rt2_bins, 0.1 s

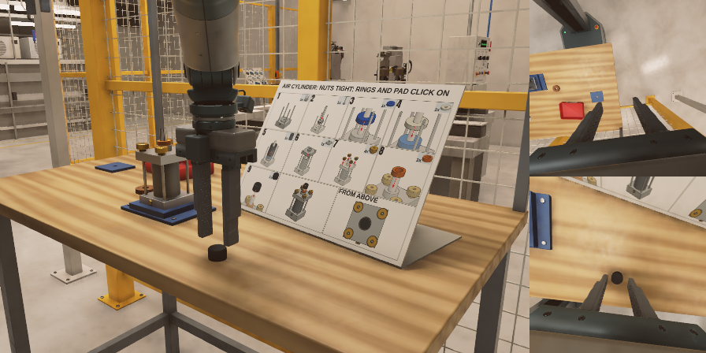R 374 -483 883, 0 0 -100, -3 -100 0, 46. L 560 382 1296, -1 0 -100, -1 100 0, 70. Base. Camera -100 -953 1140, 76 60 -24, 62 -79 -1

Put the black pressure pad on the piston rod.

0 128 128 125 128 128 128 163 128 128 128 128 128 128 115 128 128 128
